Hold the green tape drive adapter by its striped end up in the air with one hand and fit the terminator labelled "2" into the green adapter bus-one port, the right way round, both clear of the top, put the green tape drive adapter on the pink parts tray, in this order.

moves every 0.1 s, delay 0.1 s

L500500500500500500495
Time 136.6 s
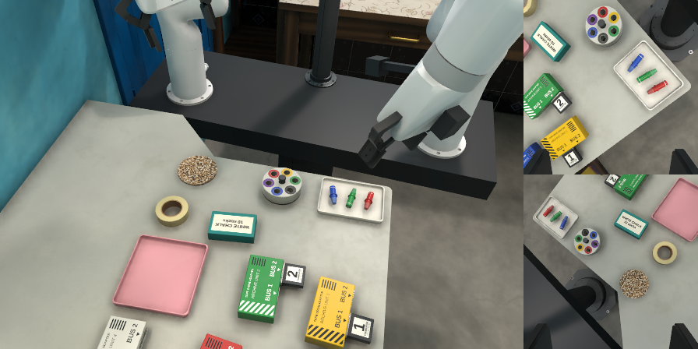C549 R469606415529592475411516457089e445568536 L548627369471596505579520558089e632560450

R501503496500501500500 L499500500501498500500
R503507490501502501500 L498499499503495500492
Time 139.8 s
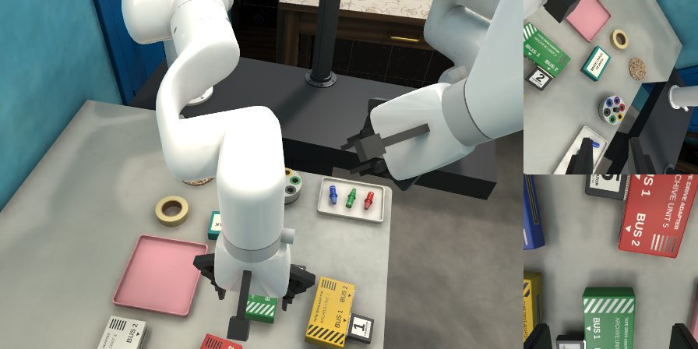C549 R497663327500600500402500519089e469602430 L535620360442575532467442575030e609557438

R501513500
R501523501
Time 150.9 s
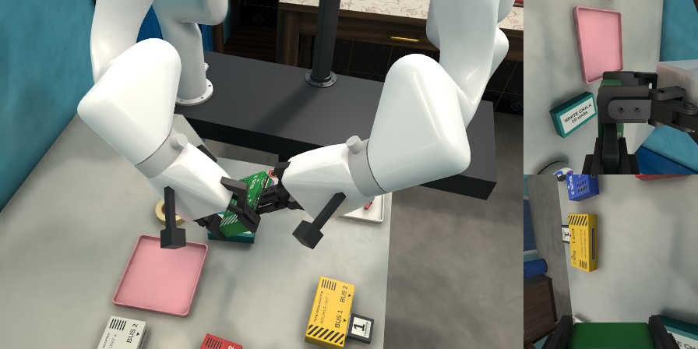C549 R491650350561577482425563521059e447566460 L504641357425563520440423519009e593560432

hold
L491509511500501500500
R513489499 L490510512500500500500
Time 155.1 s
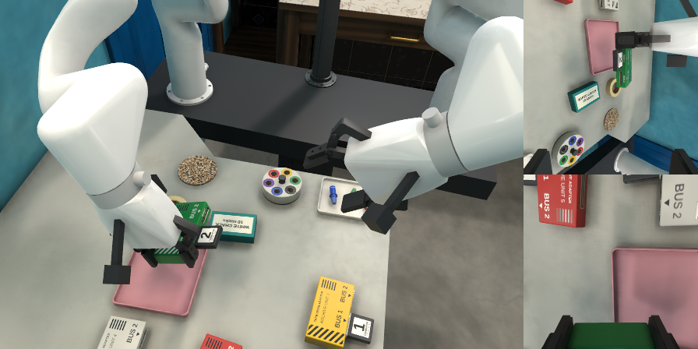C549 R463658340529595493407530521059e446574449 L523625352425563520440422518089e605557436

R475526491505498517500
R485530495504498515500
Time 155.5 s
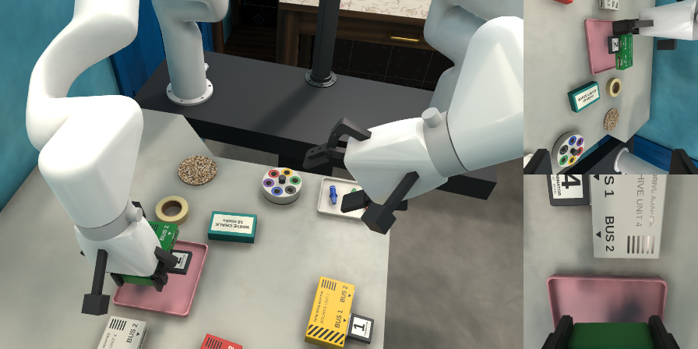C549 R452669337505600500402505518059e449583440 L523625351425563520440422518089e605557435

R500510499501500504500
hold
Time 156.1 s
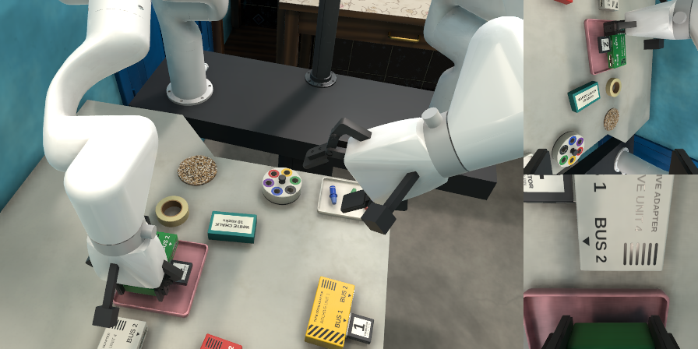C549 R451673336500600501402500518059e450584439 L523625351425563520440422518089e605557435

R501507500
R501511500
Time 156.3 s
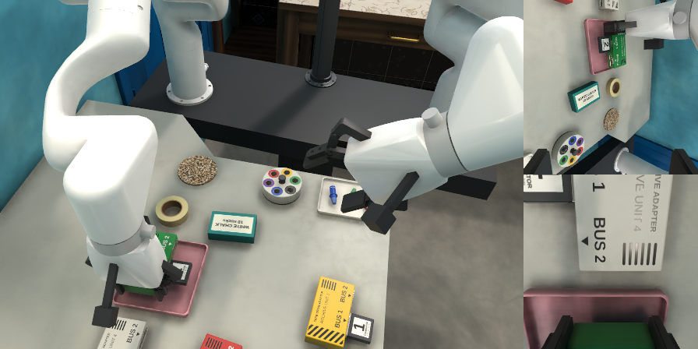C549 R451674336500600501402500518059e450584439 L523625352425563520440422518089e605557435

R500511500500499500500
R500508500
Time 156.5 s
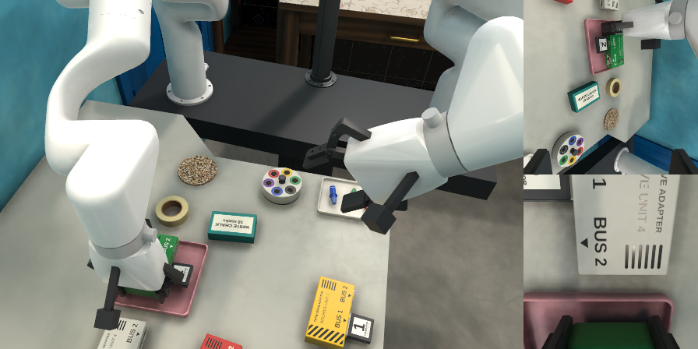C549 R451676336500600501402500518059e450585438 L523625352425563520440422518089e605557435

R500507500
R500505501
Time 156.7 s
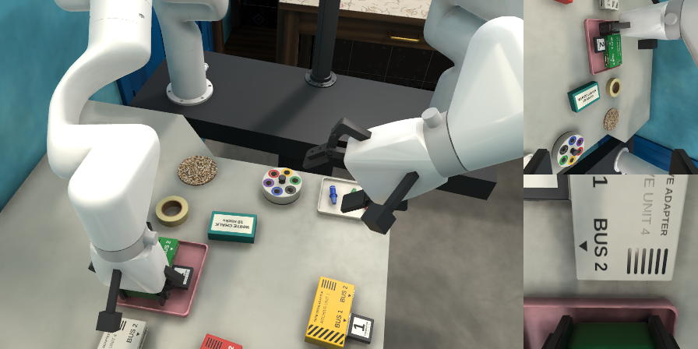C549 R451678336500600501401500517059e450585438 L523625352425563520440422518089e605557435

R500502500
hold
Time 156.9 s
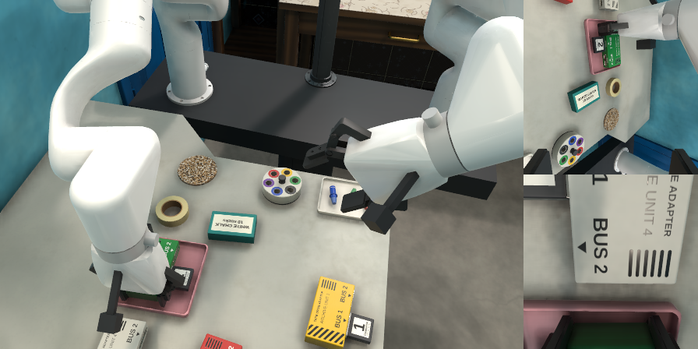C549 R451678336500600501401500517059e450585438 L523625352425563520440422518089e605557435

hold
R500503501500500500510
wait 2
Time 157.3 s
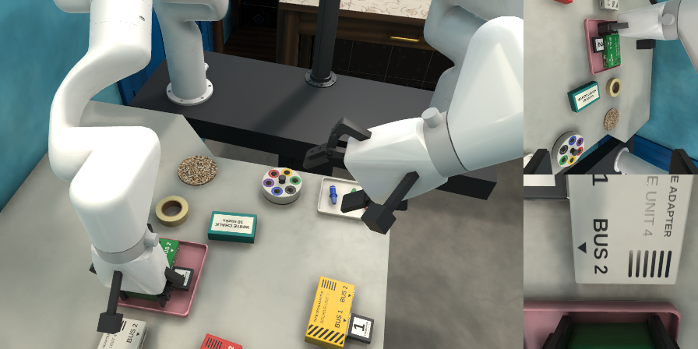C549 R452679336500600501401500517066e450585438 L523625352425563520440422518089e605557435

hold
R500494499
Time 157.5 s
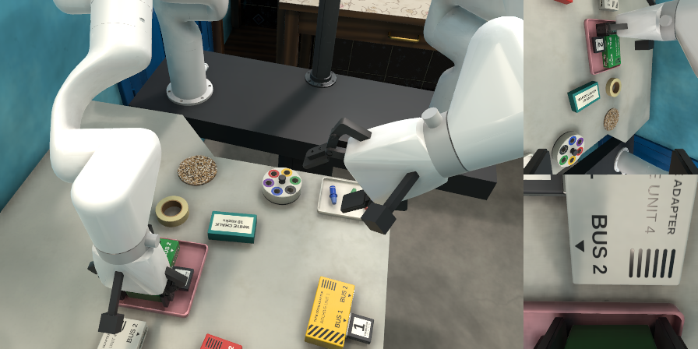C549 R452679337500600501401500517069e450585438 L523625352425563520440422518089e605557435

R500488498
R500477497500500500504
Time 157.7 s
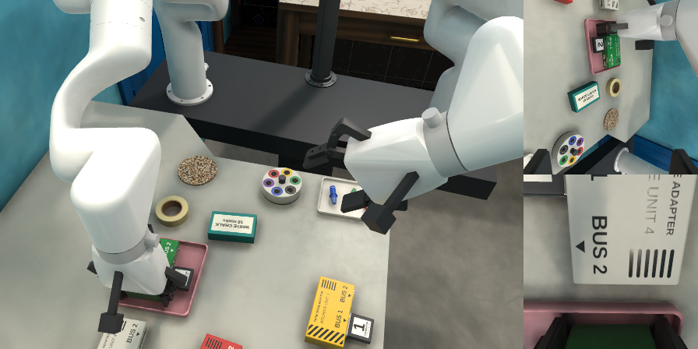C549 R451678336500600501401500517069e450585438 L523625352425563520440422518089e605557435

R500469498
R499461501500500500519
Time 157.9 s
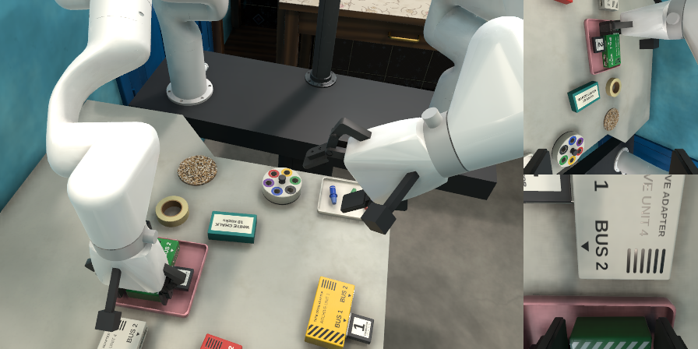C549 R451675336500600501401500517070e450584438 L523625352425563520440422518089e605557435

R499455505
R499456509
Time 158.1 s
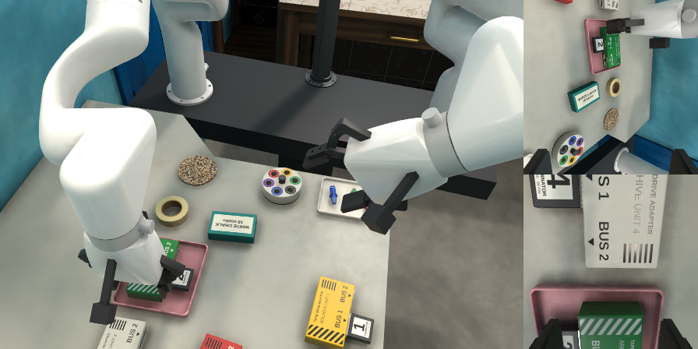C549 R451666336500600500401500517087e450581441 L523625352425563520440422518089e605557435

R500461509
R500470508
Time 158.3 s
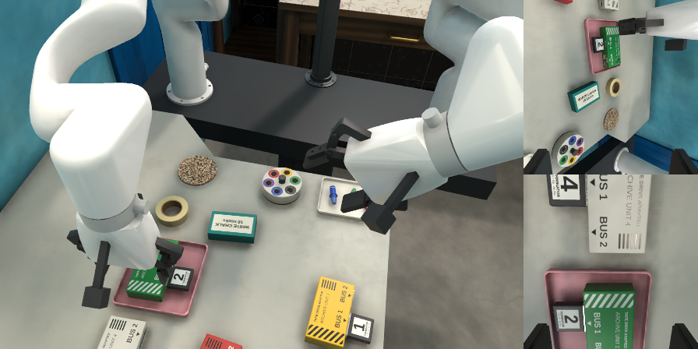C549 R451659337500600500401500517089e450579443 L523625352425563520440422518089e605557435

R500478506
R500486504
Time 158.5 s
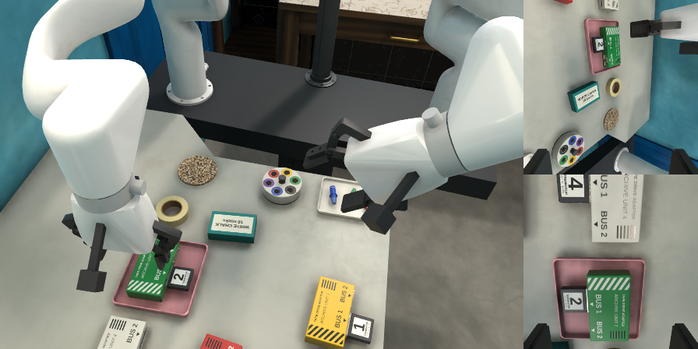C549 R451653339500600500401500517089e450577445 L523625352425563520440422518089e605557435

hold
hold
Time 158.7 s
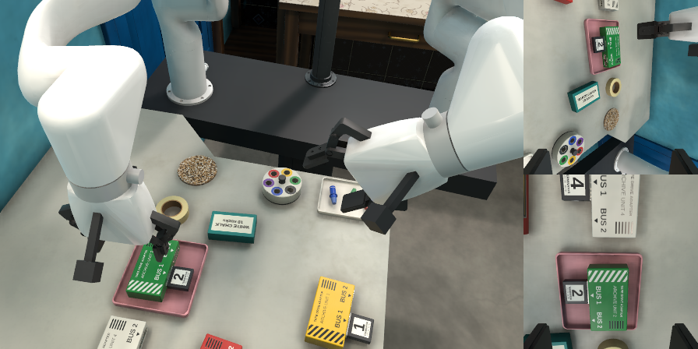C549 R451649340500600500401500517089e450576446 L523625352425563520440422518089e605557435

hold
hold
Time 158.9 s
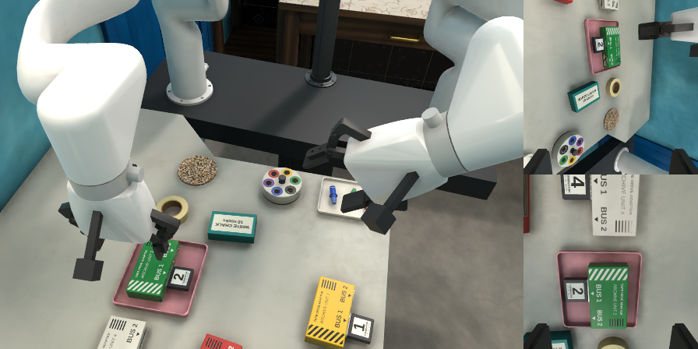C549 R451649340500600501401500517089e450576446 L523625352425563520440422518089e605557435

R500500500
hold
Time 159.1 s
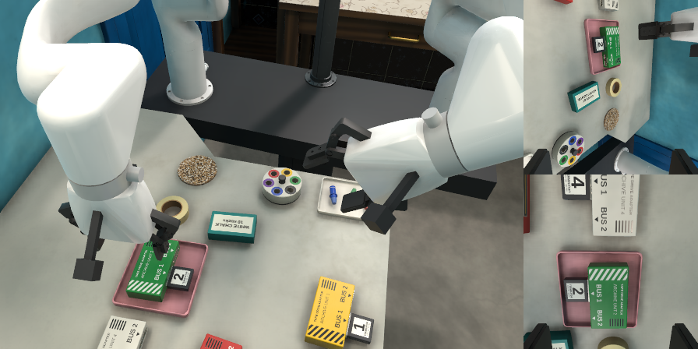C549 R451649340500600501401500517089e450576446 L523625352425563520440422518089e605557435

hold
hold
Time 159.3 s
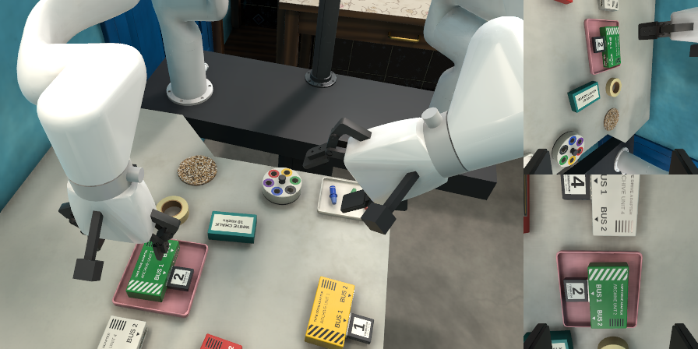C549 R451649340500600501401500517089e450576446 L523625352425563520440422518089e605557435

hold
hold
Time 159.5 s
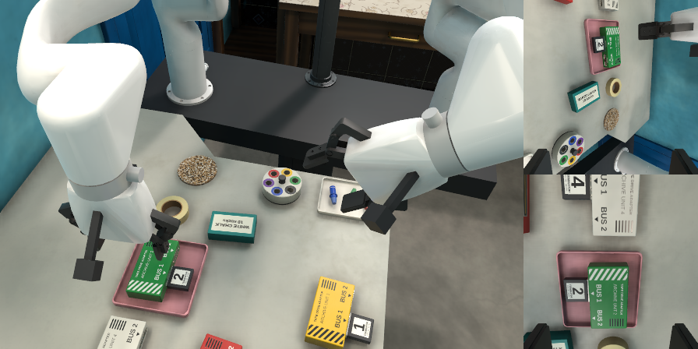C549 R451649340500600501401500517089e450576446 L523625352425563520440422518089e605557435

hold
hold
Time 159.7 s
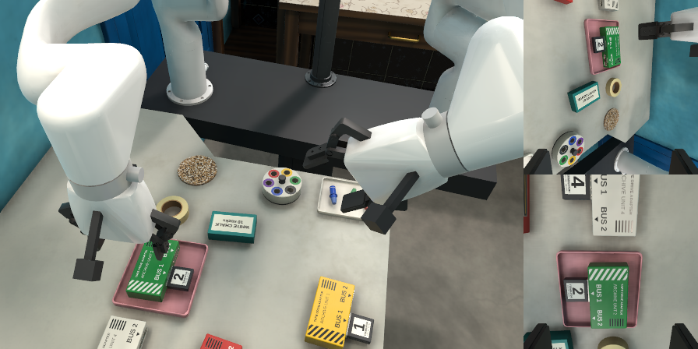C549 R451649340500600501401500517089e450576446 L523625352425563520440422518089e605557435

done
